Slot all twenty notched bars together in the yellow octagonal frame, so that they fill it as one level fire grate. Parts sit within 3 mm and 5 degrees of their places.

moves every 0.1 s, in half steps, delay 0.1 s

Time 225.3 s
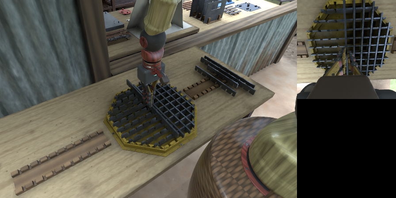C544 R505644391500600502581498558005e532478356

R503500500499500499500
R504506501
R504512501497500500500
R503514500
R504514499500500500500
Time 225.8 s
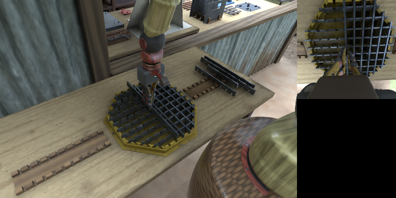C544 R505647391501600501581499558005e531480359

R504514499
R503512497
R503510497
R501504499
R504500499
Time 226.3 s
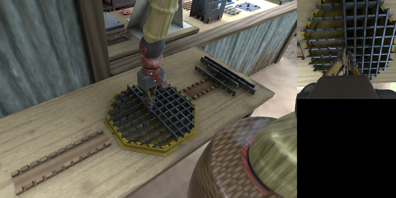C544 R505651391501600501581499558005e529483360

R504500499499500499500
R504502499497500497500
R503502500
R503500500
hold
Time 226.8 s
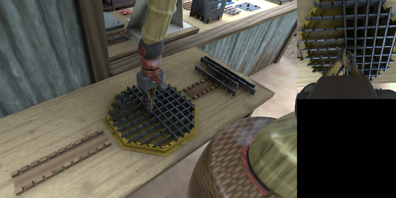C544 R505653391502600500581498558005e528485361

hold
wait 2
R503496500500500500510
R503496500500500500507
hold
hold
